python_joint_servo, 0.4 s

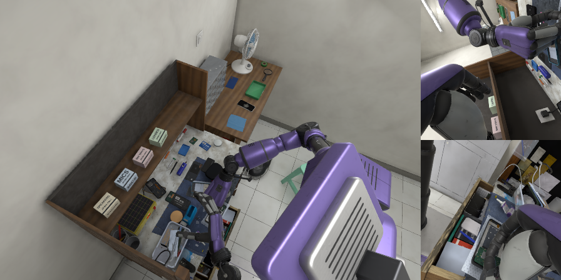R joints 14 58 -53 104 84 -47 -59, 435 -350 11, -9 1 -100, 15 99 -1, 0, tips 30 70 195, 33 90 197, 12 79 110, -18 73 98, -39 73 89. L joints 21 20 -81 122 -45 -52 -7, 531 -130 324, 96 -5 -28, 1 99 -16, 168, tips 26 19 216, 37 -182 218, 7 -183 219, -22 -184 213, -49 -181 180. Torso joints 802. Camera 341 194 1552, 20 -53 -83, -90 -43 6
right.servo_j([0.252, 1.012, -0.920, 1.814, 1.475, -0.821, -1.029])
right.gripper.move(0.000)
right.move_thumb(0.030, 0.070, 0.195)
right.move_index(0.033, 0.090, 0.197)
right.move_middle(0.012, 0.079, 0.110)
right.move_ring(-0.018, 0.073, 0.098)
right.move_little(-0.039, 0.073, 0.089)
left.servo_j([0.373, 0.353, -1.418, 2.131, -0.777, -0.899, -0.117])
left.gripper.move(0.168)
left.move_thumb(0.026, 0.019, 0.216)
left.move_index(0.037, -0.182, 0.218)
left.move_middle(0.007, -0.183, 0.219)
left.move_ring(-0.022, -0.184, 0.213)
left.move_little(-0.049, -0.181, 0.180)
torso.move(0.802)

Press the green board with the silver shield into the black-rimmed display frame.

right.servo_j([0.250, 1.019, -0.919, 1.825, 1.470, -0.820, -1.022])
right.move_thumb(0.031, 0.084, 0.189)
right.move_index(0.035, 0.077, 0.191)
right.move_middle(0.012, 0.078, 0.110)
right.move_ring(-0.017, 0.075, 0.098)
right.move_little(-0.038, 0.073, 0.089)
left.servo_j([0.373, 0.352, -1.418, 2.131, -0.776, -0.900, -0.117])
left.move_thumb(0.026, 0.018, 0.216)
